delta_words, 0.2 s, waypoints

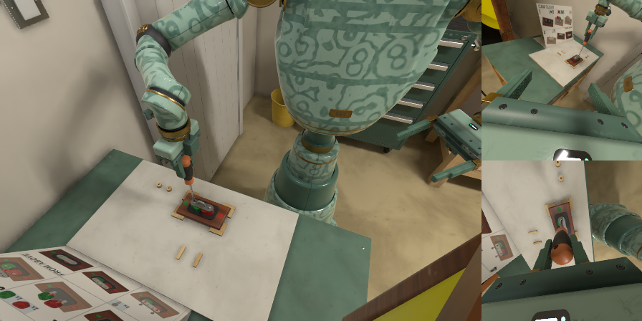R -144 483 404, -1 100 1, 41 -1 91, 33. L 388 403 369, -90 39 -21, -24 -5 97, 110. Base. Camera 709, -1 75 66, 100 1 0

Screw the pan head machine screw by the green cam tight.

R left 1 down 3 near 2 cw 56 tipleft 1 close 9 L near 1 B500500500
